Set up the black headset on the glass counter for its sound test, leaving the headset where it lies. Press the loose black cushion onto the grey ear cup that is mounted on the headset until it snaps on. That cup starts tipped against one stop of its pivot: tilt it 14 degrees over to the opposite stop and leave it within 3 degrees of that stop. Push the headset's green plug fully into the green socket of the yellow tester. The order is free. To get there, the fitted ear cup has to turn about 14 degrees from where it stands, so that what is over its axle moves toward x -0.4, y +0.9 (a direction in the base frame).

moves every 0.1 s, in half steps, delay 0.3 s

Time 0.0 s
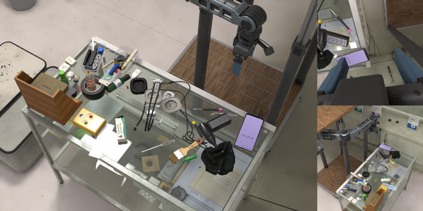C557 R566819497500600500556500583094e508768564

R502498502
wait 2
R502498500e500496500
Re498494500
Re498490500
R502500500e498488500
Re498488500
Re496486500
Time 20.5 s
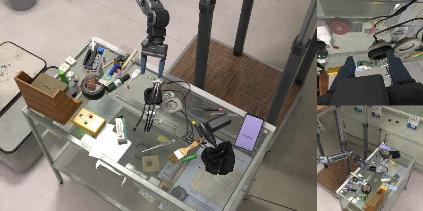C557 R481859516483579442594495465060e463806636

R504500522502538500500
R506498522504538500500
R508498522504536500500
R506500522502538498500
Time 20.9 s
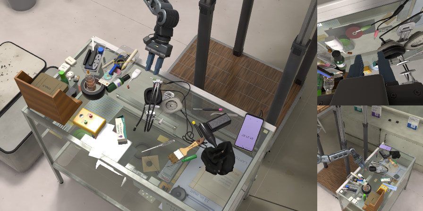C557 R481859522466581451577494437025e472814635

R504500522502538498500
R506500522502538500500
R506500520502538500500
R504502514504538498500
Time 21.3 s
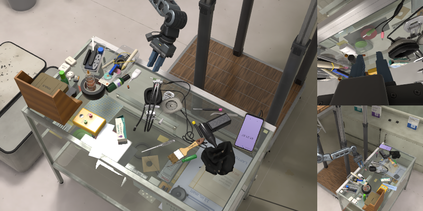C557 R482860526456582464556494417025e479817632

R504506508504536498500
R504508502502536500500
R502510498502538500500
R502510496502538498500
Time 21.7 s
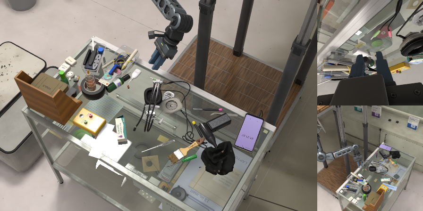C557 R483861529449583480530496405025e484818626

R502510496502538498500
R502510496502538500500
R504508496502538500500
R504508496502538498500
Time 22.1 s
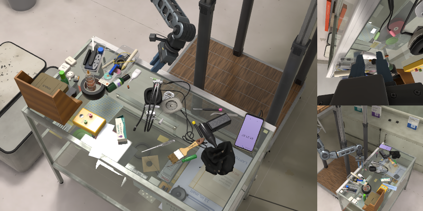C557 R483864529446584497502497400025e489816617

R504510496502536498500
R502508496502530498500
R504504498502522498500
R504500500500514500500
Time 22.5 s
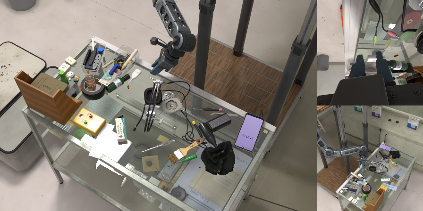C557 R483867528448585513474499403025e494812608

R504498500
R502498500
R502498500500500500500
hold
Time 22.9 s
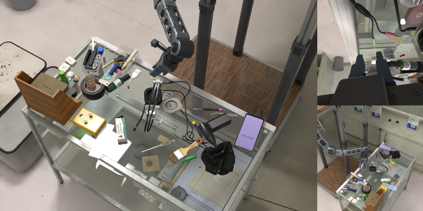C557 R483868527451585519463500407025e496810604

R504502494
R504510484
R506516482500502500500
R506520488
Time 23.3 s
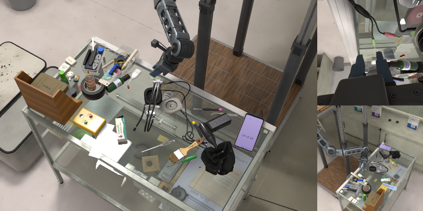C557 R484868527451585520463500407025e496810603

R504518492
R502516496
R502510500
hold
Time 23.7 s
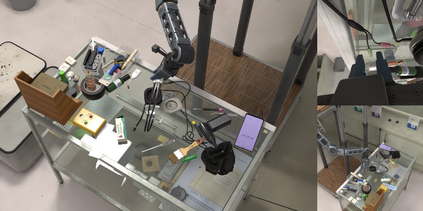C557 R484873524451585520462500407025e499808599

R502498500
R500498500500500500475
hold
hold
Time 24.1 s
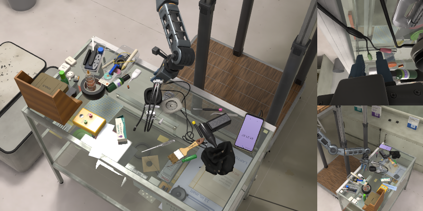C557 R484874524451585520462500407025e499808599

hold
hold
hold
hold
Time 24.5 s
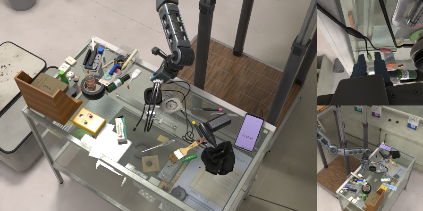C557 R484874524451585520462500407010e499808599

hold
R502494502
R502480504498500498500
R502466506496500492500
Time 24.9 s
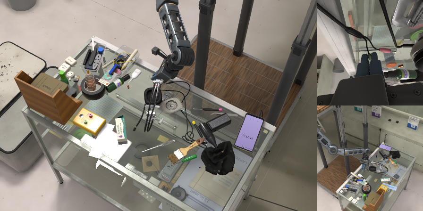C557 R484874524451585520462500407007e499808599

R500460510494500482500
R500460514492500476500
R500462518490500472500
R500464518490500474500
